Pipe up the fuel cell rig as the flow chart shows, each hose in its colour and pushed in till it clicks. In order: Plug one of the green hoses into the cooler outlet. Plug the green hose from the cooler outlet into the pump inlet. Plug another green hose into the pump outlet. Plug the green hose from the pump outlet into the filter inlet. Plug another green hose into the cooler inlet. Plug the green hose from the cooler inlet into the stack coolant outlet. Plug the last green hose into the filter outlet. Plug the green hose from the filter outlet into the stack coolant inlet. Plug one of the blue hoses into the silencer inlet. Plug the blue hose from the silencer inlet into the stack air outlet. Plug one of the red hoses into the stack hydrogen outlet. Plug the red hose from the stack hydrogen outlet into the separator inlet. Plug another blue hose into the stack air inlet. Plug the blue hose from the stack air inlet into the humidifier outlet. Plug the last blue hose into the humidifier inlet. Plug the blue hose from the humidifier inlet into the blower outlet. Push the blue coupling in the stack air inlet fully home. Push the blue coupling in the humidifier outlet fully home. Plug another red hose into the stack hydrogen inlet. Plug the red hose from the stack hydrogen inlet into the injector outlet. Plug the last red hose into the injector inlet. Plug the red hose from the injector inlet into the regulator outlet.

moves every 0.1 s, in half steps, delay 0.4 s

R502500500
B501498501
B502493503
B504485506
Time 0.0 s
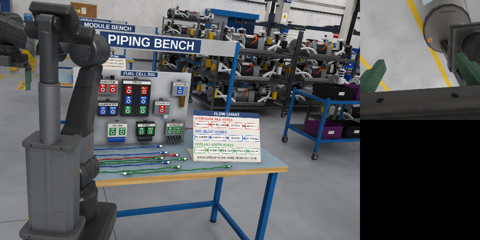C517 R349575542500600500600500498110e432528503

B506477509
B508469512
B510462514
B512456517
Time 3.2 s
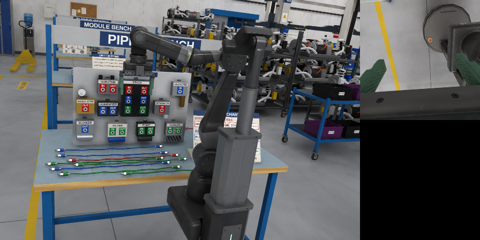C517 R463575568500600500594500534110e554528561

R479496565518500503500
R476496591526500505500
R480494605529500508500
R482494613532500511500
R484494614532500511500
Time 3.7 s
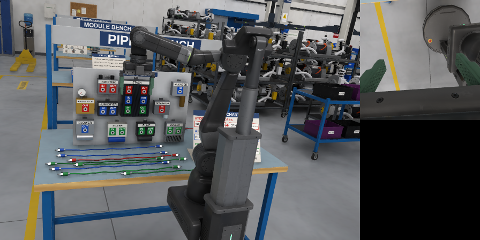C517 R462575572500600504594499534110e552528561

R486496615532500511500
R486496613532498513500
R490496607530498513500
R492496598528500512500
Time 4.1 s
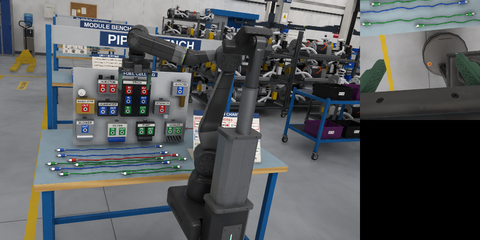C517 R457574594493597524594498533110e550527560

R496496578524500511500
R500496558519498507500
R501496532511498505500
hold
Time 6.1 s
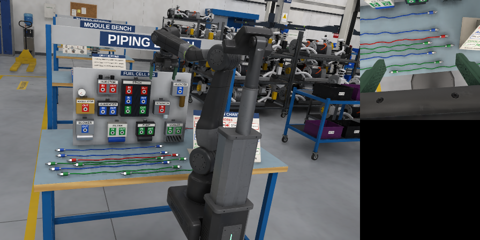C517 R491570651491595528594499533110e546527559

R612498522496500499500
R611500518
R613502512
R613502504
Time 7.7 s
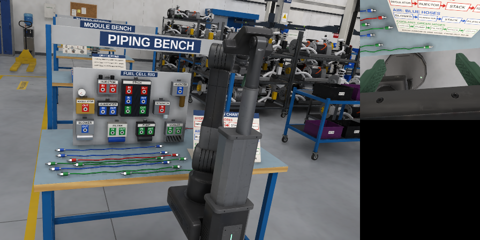C517 R582572654490596525594501534110e544527559

hold
hold
hold
hold
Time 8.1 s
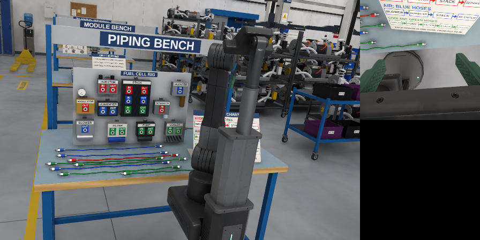C517 R588573653491596525594500534110e544527560

hold
R496500499
hold
R498498499
hold
R490514505500506500460
R475538514498514501460
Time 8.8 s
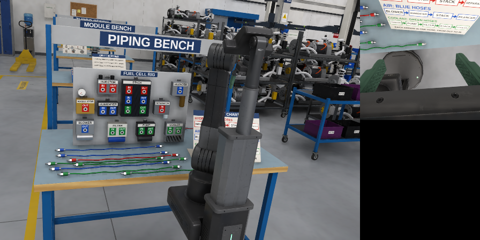C517 R588573653491596525594500534110e544527559

R459562519498524501460
R449578525498530501500
R443584523498532501500
R439586522499534502460
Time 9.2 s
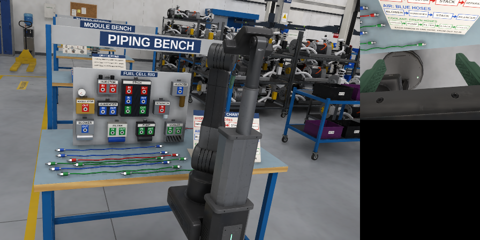C517 R587575654492596525595500531110e544527559

R437586517502534501462
R436584511502534501500
R436582506504534501500
R434582504504534499500
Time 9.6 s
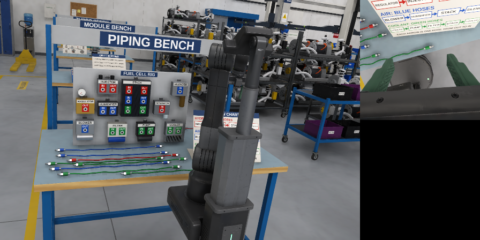C517 R576592659496597524600501510061e544527558

R431582501505534497500
R432582499505532497500
R432582497506532500500
R432580497506534500500
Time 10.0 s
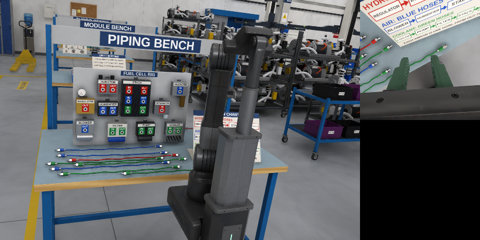C517 R562610661503597526599501484034e545527559

R432582497505534497500
R434582498505534497500
R434582498505534497500
R434582498505534497500
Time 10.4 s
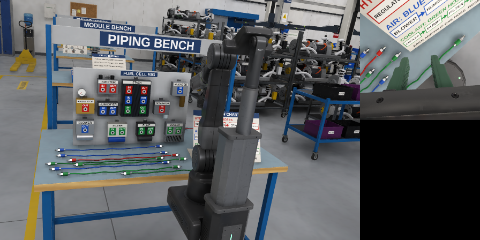C517 R548628661511595528592500461034e543527565

R432582497505534497500
R432582497504534499500
R434578498504532499500
R438572497503530497500
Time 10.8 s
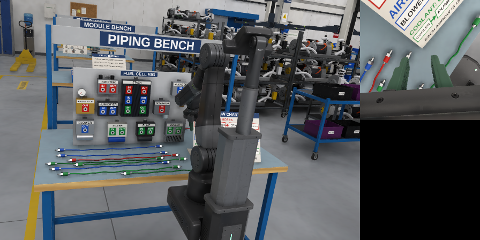C517 R534645661521594527579499439034e535530580

R449562496503526497500
R468552497502518499500
R486536498
R496516499
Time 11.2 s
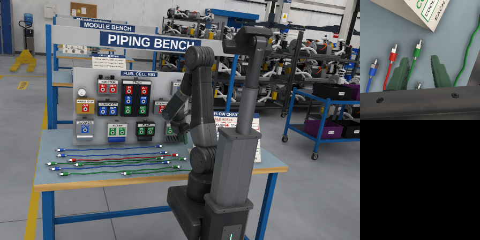C517 R519662660530593524562500422034e519537596

hold
hold
hold
hold
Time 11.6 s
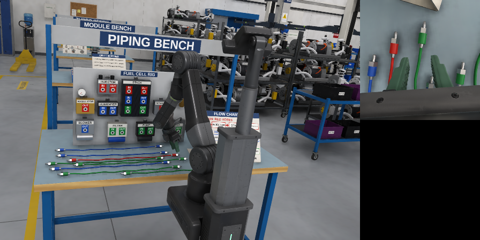C517 R513672660534592521554500416034e512541602

hold
R502498499
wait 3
R519520506500504500500
R537542515500506500500
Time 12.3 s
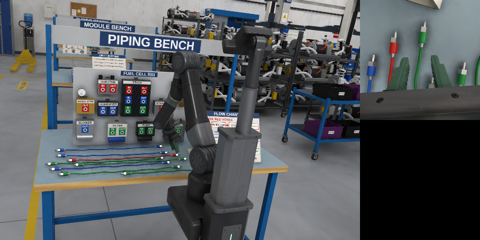C517 R513672660533592521554500416034e512541602

R543550519500506500500
R537544515500504500500
R529534508500504500500
R521524506
R512516503
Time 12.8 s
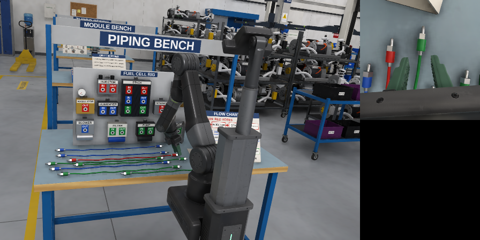C517 R519679663534592520551500414034e512545610

R504512499
R501510498
R500508500
hold
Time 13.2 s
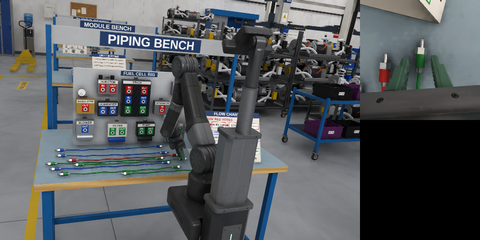C517 R524685664534592519549500413034e512549616

R501502498
hold
hold
R501500498
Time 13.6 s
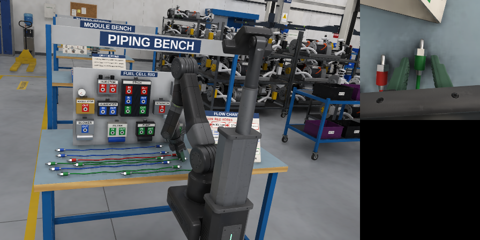C517 R523687664534592519549500413033e511550617

R499498498500500500467
hold
hold
hold
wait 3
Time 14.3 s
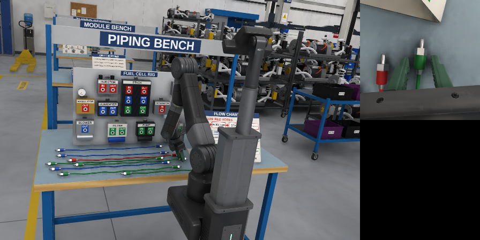C517 R523687664534592519549500413034e511550617

hold
R500476506500494500500
R500458515498488499500
R497462526496478499500
R496480536497468497500
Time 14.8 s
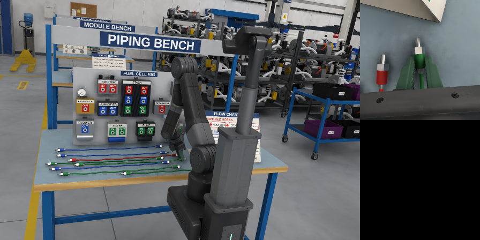C517 R523687664534592519549500413015e511550617

R494486544497464497500
R495486544497462497500
R495484546497462497500
R495484546499464498500
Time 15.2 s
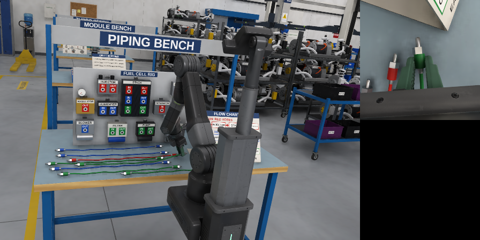C517 R522680670532592523562498422015e514547614

R493484546499464498500
R494486544499464496500
R493486546499464496500
R495484546499462496500
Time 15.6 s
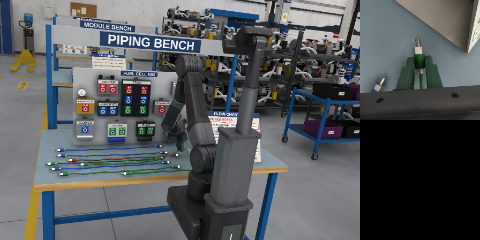C517 R521677680527592528581494442015e517547615

R495484544499462496500
R495484544499464496500
R495484546499464496500
R495484546499464496500
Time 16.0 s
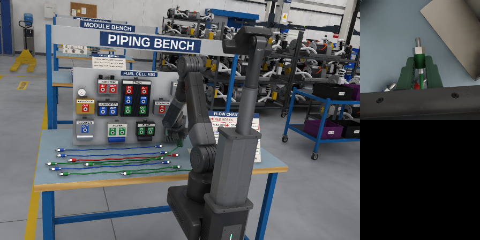C517 R520675690521592534594491466015e518547617

R495486544500464494500
R494486544500464494500
R495484538501464496500
R499484531501464496500
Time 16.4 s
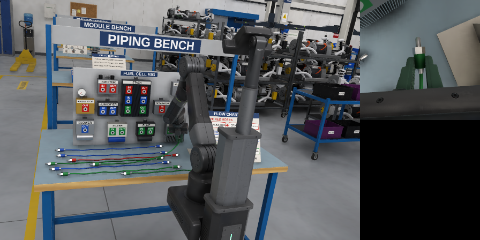C517 R518672700514591538599488492015e520548619

R505484518503468497500
R508484509502474499500
R512486508502482501500
R515492513500490500500
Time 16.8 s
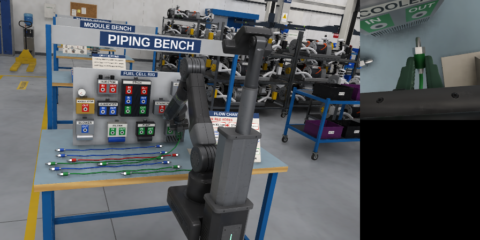C517 R517669709507591541597484518015e522549621

R512496510
R505498504500498500500
hold
hold
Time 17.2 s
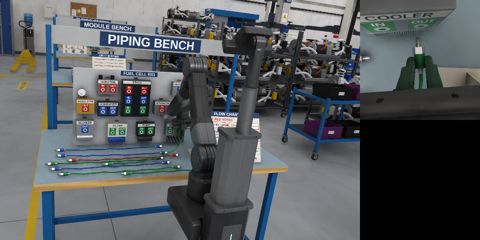C517 R520666711502590543593483532015e524549621

hold
hold
R499498498
hold
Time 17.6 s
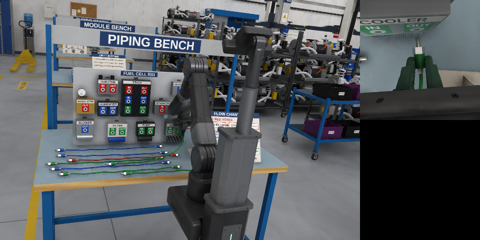C517 R520666712501591542593483533015e525549622

hold
hold
R499500504
R497500510502498501500
R494498513
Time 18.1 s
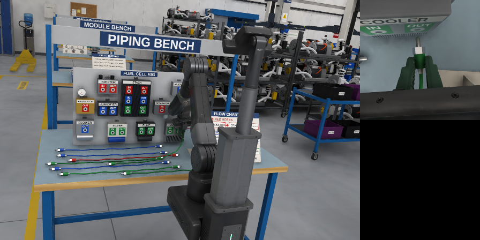C517 R520666712501591542593483533015e525549622

R495498511
R495498511
R497500512
R496500507
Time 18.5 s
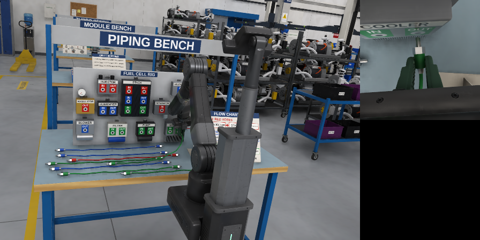C517 R519666714501590543593483533015e524549623

hold
R497500503
hold
hold
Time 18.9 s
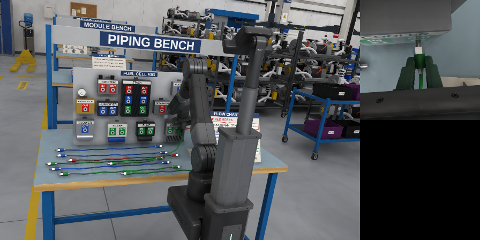C517 R519666716501590543593483533015e524551624

R495500511502498501500
R493500519
R491502522
R490502526504500501500
R491502524
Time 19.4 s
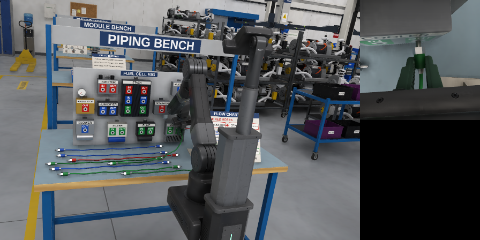C517 R519666716501590543593483533015e524551624

R493500517
hold
hold
R496500505502498501500
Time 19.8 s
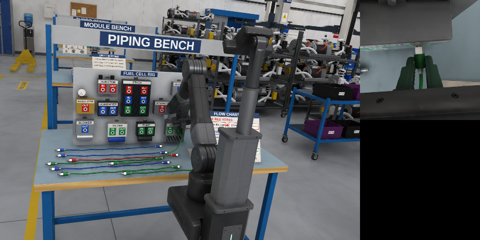C517 R518666718502590543593483533015e523552626

R500500494500500500500
R502500492
hold
hold
R499500498
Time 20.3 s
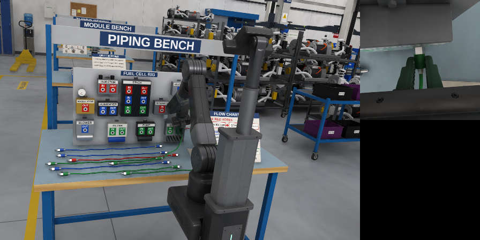C517 R518666718502591542593483533015e523552625

R498500499500500500515
hold
hold
hold
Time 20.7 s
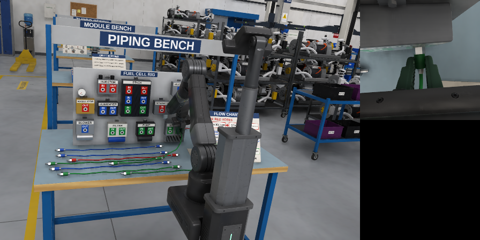C517 R518666718502590543593483533015e523552625

R500498500
hold
hold
hold
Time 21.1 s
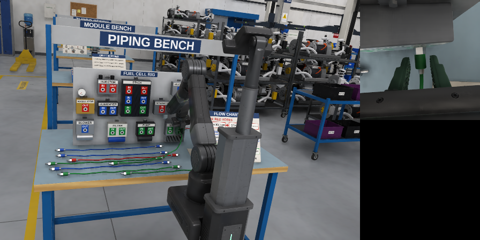C517 R518667719502590543593483533030e523552625

R498474485500498500500
R490454470500494500500
R470458458499484502500
R453480453498472501500
R442494450498466501500
R439500445497464503500
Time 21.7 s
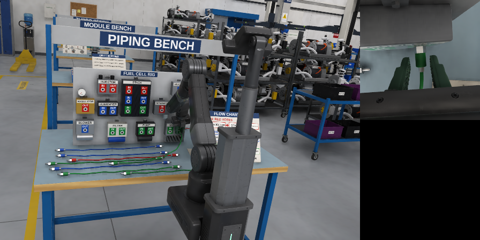C517 R517662716501590543592483535030e524549621

R440504441497462503500
R441506437499462504500
R442508433499462504500
R445506432497462503500
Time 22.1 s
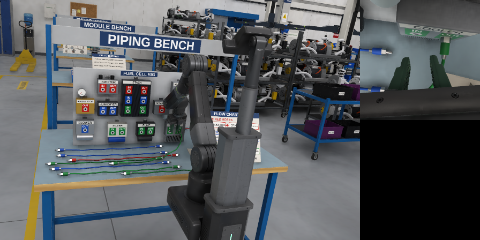C517 R505660705490591540582485555030e522544614

R445506432495462503500
R443506431496462505500
R445508432496462505500
R445508432495462503500
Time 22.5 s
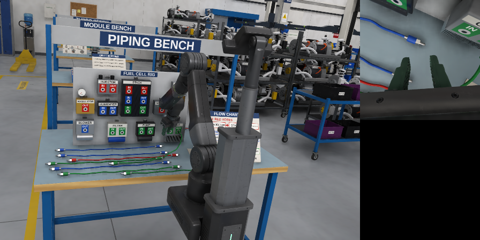C517 R493661692477591535564487576030e520542608

R444508434495462503500
R445508432495462503500
R447506432495462503500
R447506432495462503500
